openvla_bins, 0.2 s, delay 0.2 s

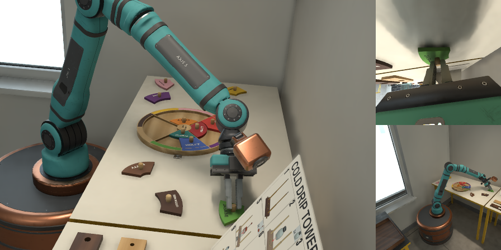R 113 196 1086, 0 96 -27, 100 2 7, 12. Base. Camera 687, 6 -89 -45

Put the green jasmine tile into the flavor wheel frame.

117 103 142 128 111 118 1 128 128 128
